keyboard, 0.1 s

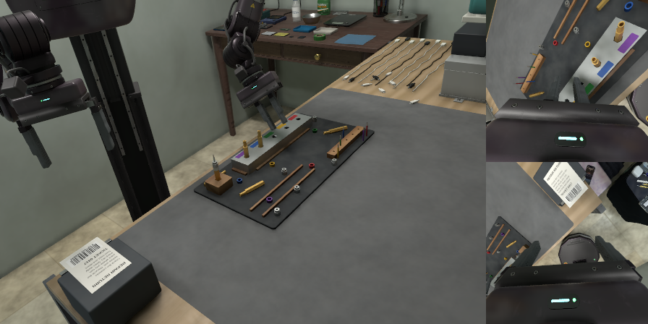R -348 318 594, 12 99 -13, -98 10 -15, 110. L 30 461 892, 39 80 -45, -86 49 12, 24. Base. Camera 539, -7 54 84, 99 13 0

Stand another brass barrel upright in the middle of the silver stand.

L> d9 f2 w2 i3 e2 l2
